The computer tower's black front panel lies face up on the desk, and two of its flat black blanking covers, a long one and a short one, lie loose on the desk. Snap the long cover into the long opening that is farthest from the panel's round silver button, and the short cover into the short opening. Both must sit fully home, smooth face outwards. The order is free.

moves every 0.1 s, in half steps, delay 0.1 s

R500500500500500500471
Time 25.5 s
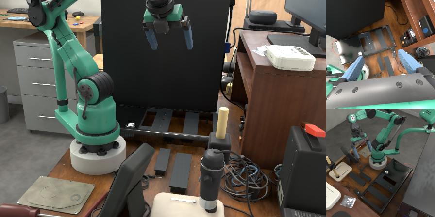C525 R509543433526585546594487469076

R502510496499500502500
R504528489496498503500
R509548480494494506500
R514566471493492508500
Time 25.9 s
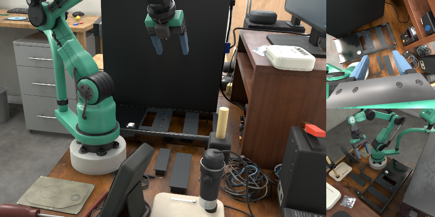C525 R509547431525586545595488471047

R517580466491492509500
R516588463490492510500
R517590461489492512500
R518592460489492512500
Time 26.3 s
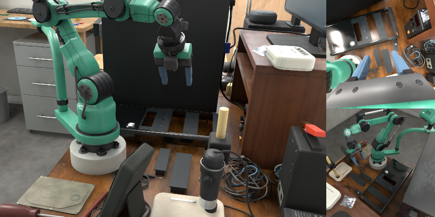C525 R513565424515590541597494477047

R517592461490492510500
R515592465491492509500
R511592472493494505500
R509590480496498503500
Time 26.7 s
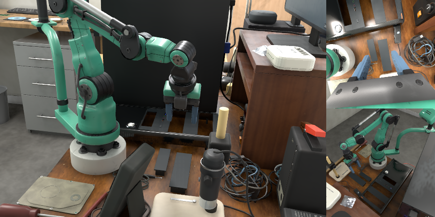C525 R516585416506593535599500483047

R507580488
R504566493
R501548498
R500530500
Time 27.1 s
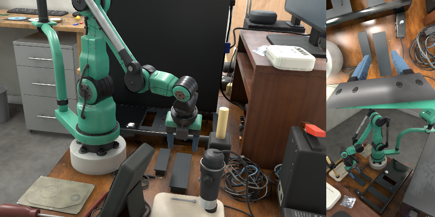C525 R518601413506594535599500484047

R500516500
R500508500
R501504498
hold
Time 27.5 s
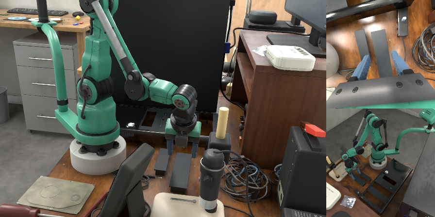C525 R518605413506594534599500484047

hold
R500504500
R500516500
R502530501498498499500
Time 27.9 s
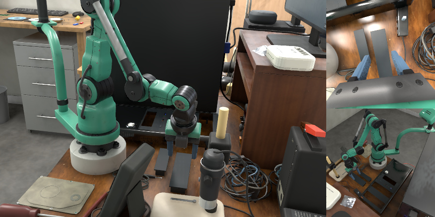C525 R518606413506594534599500484047

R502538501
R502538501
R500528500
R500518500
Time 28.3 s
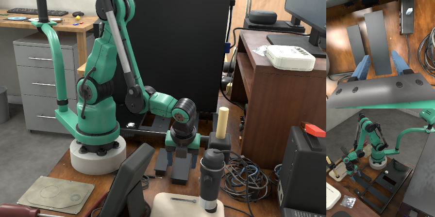C525 R518613413506594534599500485047

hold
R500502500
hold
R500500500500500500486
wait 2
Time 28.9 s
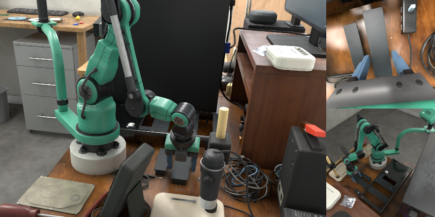C525 R518615413506594534599500485047

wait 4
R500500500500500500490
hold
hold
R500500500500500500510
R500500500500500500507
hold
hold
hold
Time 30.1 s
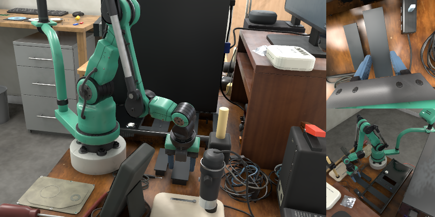C525 R518615413506594534599500485045

hold
R502498505
R502494517
R503494527
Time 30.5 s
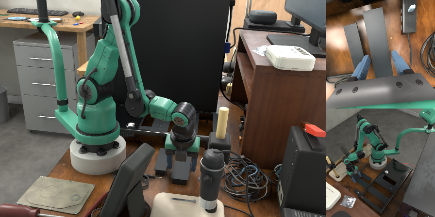C525 R518615414506594534599500485048

R504500530502500501500
R504504525
R504506518
R501504510
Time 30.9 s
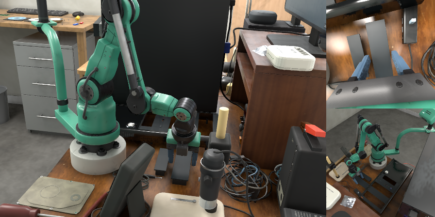C525 R519614419505594534599500485048

hold
hold
R500500500500500500485
hold
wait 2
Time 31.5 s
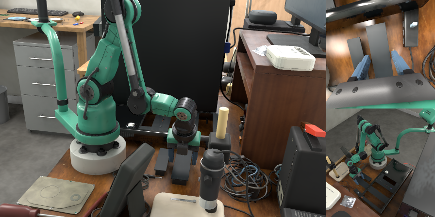C525 R519615421505594534599500484048

hold
hold
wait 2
R500482500
R501460498
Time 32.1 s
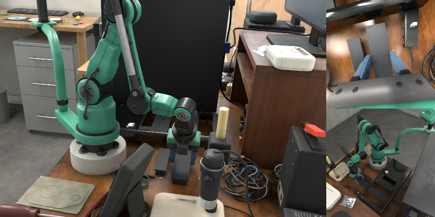C525 R519614421505594534599500484041

R500440496
R502426501
R512434527
R527454558500498500500
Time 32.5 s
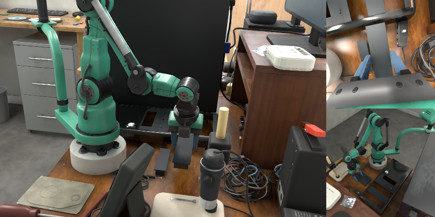C525 R520601421505594534599500484041

R536478579501498498500
R540492588
R541498591
R541500591
